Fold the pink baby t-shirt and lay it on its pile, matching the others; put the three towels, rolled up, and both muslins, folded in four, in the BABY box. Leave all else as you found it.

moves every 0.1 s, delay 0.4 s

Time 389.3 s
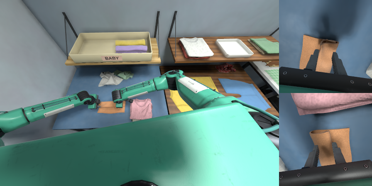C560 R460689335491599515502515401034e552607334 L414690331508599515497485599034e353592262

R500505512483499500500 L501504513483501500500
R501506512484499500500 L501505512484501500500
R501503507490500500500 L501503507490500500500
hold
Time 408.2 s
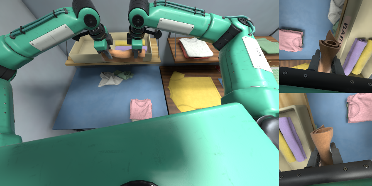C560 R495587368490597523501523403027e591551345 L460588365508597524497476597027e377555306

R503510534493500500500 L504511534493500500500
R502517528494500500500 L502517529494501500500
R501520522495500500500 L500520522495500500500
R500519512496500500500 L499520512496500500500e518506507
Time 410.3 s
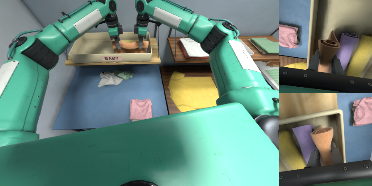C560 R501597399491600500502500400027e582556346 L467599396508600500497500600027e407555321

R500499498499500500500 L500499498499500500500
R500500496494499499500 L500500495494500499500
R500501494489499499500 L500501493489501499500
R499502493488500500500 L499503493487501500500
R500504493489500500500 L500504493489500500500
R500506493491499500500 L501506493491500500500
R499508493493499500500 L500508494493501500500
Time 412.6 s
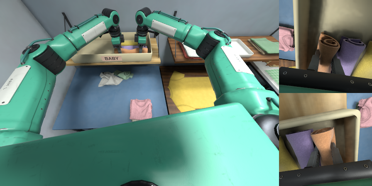C560 R501612402491600500503501400027e581563346 L467613399508600501497499600027e409562322

hold
R499497502505500500500 L500497503505500500500
R499496506510500500500e503494500 L499495507509500500500
R500497507510500501500e503497500 L499496506509500500500
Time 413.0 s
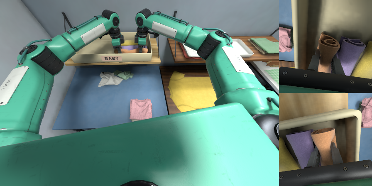C560 R501612402491600503502503400027e582563346 L467614399508600504497496600027e407562321

R500498505508500501500e502499500 L500498504508500500500
R499501504506501500500e499502500 L500501504507499500500
R499501503504501500500e498503500 L499502503505499500500
R499501501502500500500
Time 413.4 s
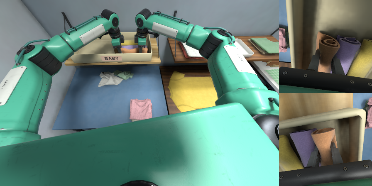C560 R501612404491599512502513401027e583562346 L467613401508599512497488599027e405562320

R500500499
hold
hold
R500498495499500500533 L500499495498501500533
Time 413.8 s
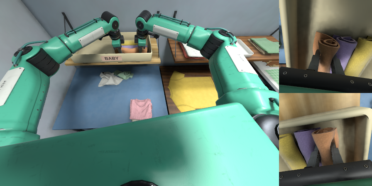C560 R501612407491598520501520402027e585562345 L467614403508598521496480598027e403563320

R500498492497500500500 L500498492497501500500
R500497493495500500500 L500496493496500500500
R500494495495500500500 L500495495495500500500
R500487497497500500500 L500487497
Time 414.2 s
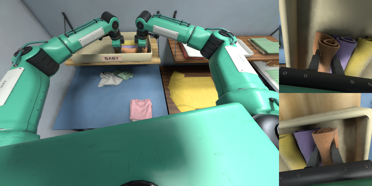C560 R501612406491598520502520402027e585562345 L467614403508598520496480598027e403563319

R500480498498500500500 L500480497498500500500
R499472498 L500473497
R499469497 L499469497
R499469496 L499469496
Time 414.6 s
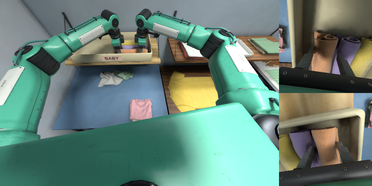C560 R501611404491599514502514401060e585562346 L467612401508599514497486599060e404562320

R499471494501500500500e498485501 L499471494501500500500
R498471492503500500500e500484500 L498471491503500500500
R498473490504500500500 L498472489504500500500
R498482492503500500500 L498482492503500500500
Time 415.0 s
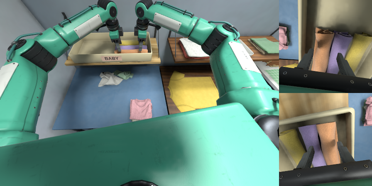C560 R501599404491599512502513401060e584557346 L467600401508599513497487599060e404557320

R500493496
L500500499
hold
hold
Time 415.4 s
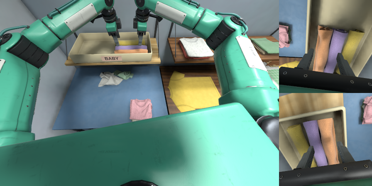C560 R501587401490598517502517401060e585551346 L466589397508598517497483598060e401552319

hold
hold
hold
R500499498
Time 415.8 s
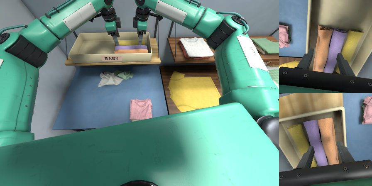C560 R501587401491598517502517401060e585550346 L466588397508598517497483598060e400551319

hold
hold
hold
R499496482502500500492 L498496482502500500492e488498495
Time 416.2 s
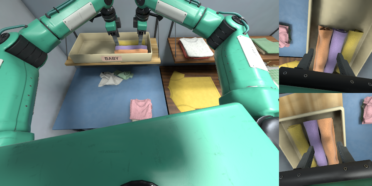C560 R501587400491598517502517402060e586551346 L466588397508598518497483598060e400551319

R499493466504500500500 L496493466504500500500e472498487
R497492460505500500492 L493491460504499500492
R496493462505500500500 L492493461504499500500
R496498466504500500492 L491498466503500500492
R495500471504500500500 L490500470503500500500
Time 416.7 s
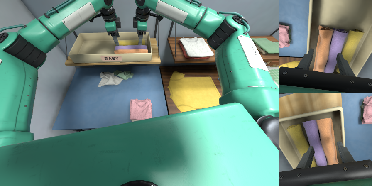C560 R501586397491598518501518402054e587550345 L466588394508598518497482598051e398550317

R494504473504500500492e499498500 L488503471503500500492
R492508473504500500500 L485507471503500500500
R490513473504500500492 L482512471503500500492
R488519474504500501500 L480518472503500500500
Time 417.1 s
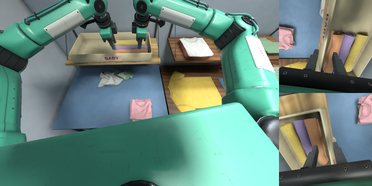C560 R499584383490596526501526403038e592550344 L463586379507597525496475597035e385551312

R487524477505500501492 L478523476502500501492
R486527480505500501500 L476526479502500501500
R486529485504500501494 L477527484502500501495e479512477
R486530490504500501500 L477528489502500501500e481510478
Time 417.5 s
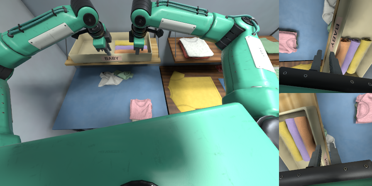C560 R496588371490594532501532405022e592550344 L456589367507595530496470595019e374554303

R486530495504500501497 L477529494502500501497
R486531498504500501500 L478530498
R486534500504500501500 L477534499501499501500
R485537500504500501500e485519501 L477536499
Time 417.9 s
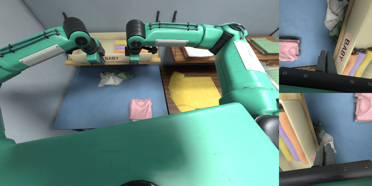C560 R490600363489592538500539408005e588557345 L447600358506594534496467594003e363560293

R485538501504500501500 L477538499501500501500
R484539501504500501500 L477539500
R485541502504500502500 L477541500501500500500
R485540503504499502500 L478541500
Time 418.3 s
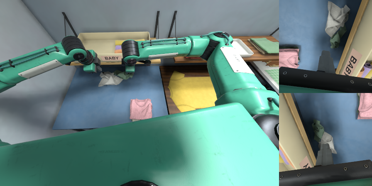C560 R483614362488589544500544410000e582565346 L436614357505593536496464593000e357565284

R485539503503500501500e483522497 L480540500501500501500
R485538505503500501500e482521496 L480538501
R485537508503500502500e483521495 L480538503
R484537512503500502500e483521494 L481538507
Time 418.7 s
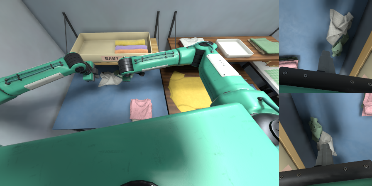C560 R476632364487586549499549413000e575575346 L426632357505593537496464593000e353572276

R484537519503499502500e481520494 L481538511
R483537525503499502500e481519493 L481538516
R484536529503500502500e477517493 L482537519
R485534531503500502500 L483535521
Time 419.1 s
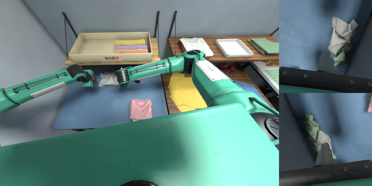C560 R469650366486584553498553415000e568584344 L417650358504593537497463593000e352578272

R486531532 L486533522
R487529531502500501500 L489529522
R489525529 L491526521e517511518
R490523528501500501500 L493524521
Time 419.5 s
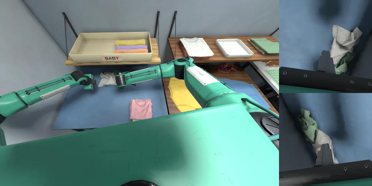C560 R461667377484581556497557418000e559593341 L408667365504593537497463593000e355584273

R491520529501500501500 L494520523
R491519528 L495519523
R492517529501500501500 L497517524
R493514527 L499514523
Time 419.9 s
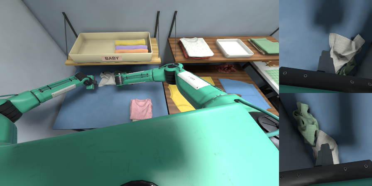C560 R455680390483580558497559419000e548599337 L402682375504593537497463593000e361590279

R497506517501500500500 L500507514
hold
hold
hold
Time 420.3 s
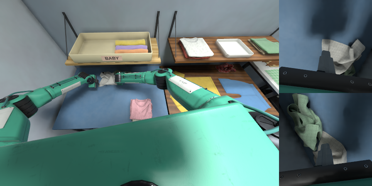C560 R451690403482579559497559419000e534603331 L400691386504593537497463593000e370595287

hold
R501499499
L501499500
L502499501
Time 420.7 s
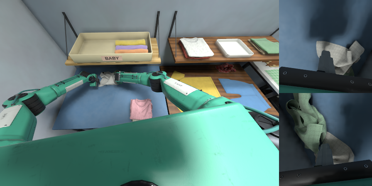C560 R450692408482579559497560420000e528604329 L399693389504593537497463593000e374597290

hold
hold
hold
hold
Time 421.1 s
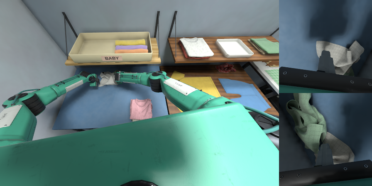C560 R450692408482579559497560420000e528604329 L399693390504593537497463593000e374597290

Re494495500
hold
Re492493501
R502503500 L501503499
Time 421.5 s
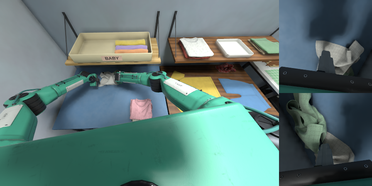C560 R450692408482579559497560420000e528604329 L400693390504593537497463593000e375597290

R500509502 L501510501
R499515502 L501516503
R499515503 L501517503
R501511500 L501513502
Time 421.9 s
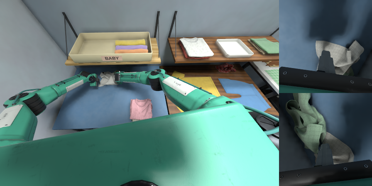C560 R449692408482578560497560420000e527602330 L399694390504593538497463593000e375597290

R503503496 L501505500
hold
hold
hold
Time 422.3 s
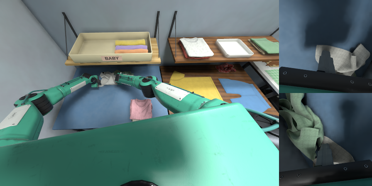C560 R448699410482579559497560420000e515606321 L399701391504593537496463593000e379601292

R503501489498500500500 L501500494499500500500
R503502480496500500500 L501500489498500500500
R505502475495500499500 L500500486498500500500
R505502474494500499500 L500501485498500500500
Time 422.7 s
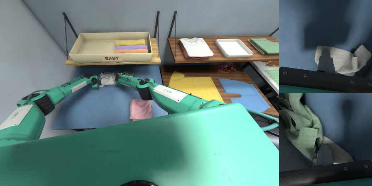C560 R448699410482578560497560420000e511607318 L399701392504593538497463593000e381602293

R504502474493500499500 L499501484497500500500e494497497
R503502475493500499500 L499501484497500500500
R503502476493499499500 L500501485497500500500
R503502476493499499500 L500501484497500500500
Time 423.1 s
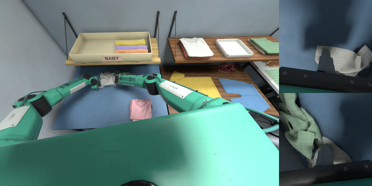C560 R449699403483581556497557418000e521606325 L399701388504593536497464593000e378602291

R503502475493500499500 L499501483497500500500
R504502475493500499500 L499501483497500500500
R505502475493500499500e508499503 L499501483497500500500
R507502475492500499500e508499503 L499502482497500500500
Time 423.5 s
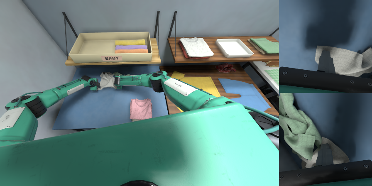C560 R449699394484586549499549413000e529605329 L399701382504595532496468595000e374600288

R508502476492500498500e508500502 L499502482497500500500
R508502476492500498500 L498502481497500500500
R508502476492500498500 L498502481496500501500
R509502475492499498500 L498502481496500501500
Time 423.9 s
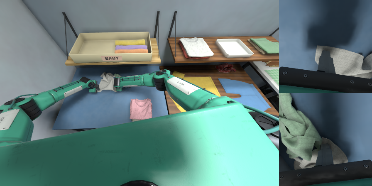C560 R450699384485590540499541409000e534604331 L398701375504596529496471596000e371599285

R510502475491499498500 L498502481496500500500
R510502477491500498500 L498502481497500500500
R507502485 L499501487
hold
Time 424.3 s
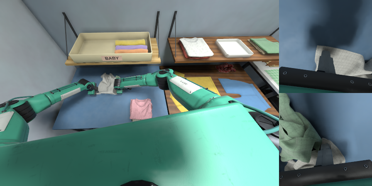C560 R453700374487595530501530405000e538604333 L397702368503597524497476597000e367598282

R502502498499500500500
hold
R502501498
hold
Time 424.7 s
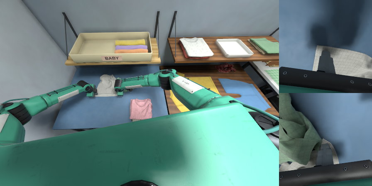C560 R455700367489597521501522402000e542605333 L396702363503598522497478598000e364597278

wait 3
R502500499500500500535
R502492499
R503483499e504490507
R505474501502500500500
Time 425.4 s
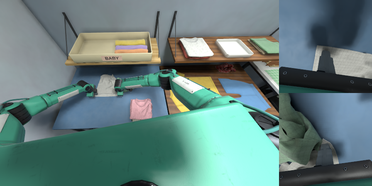C560 R455700367489597521501521402000e542605333 L396702363503598522497479598000e364597278

R508469503505500500500
R513466506508501500500
R516465508510501501500
R512477505507500501500
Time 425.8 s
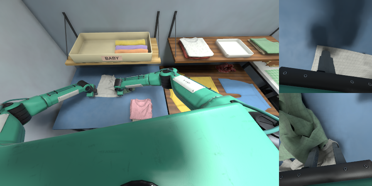C560 R456697367489597521502521402035e543603335 L396702363503598522497479598000e364597278

R505493501503500500500
R501499500
hold
hold
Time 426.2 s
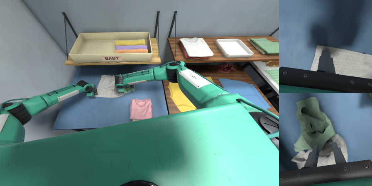C560 R461682369489594532501532405035e552595340 L396702363503598522497479598000e364597278

hold
R502500500
R502501501
hold
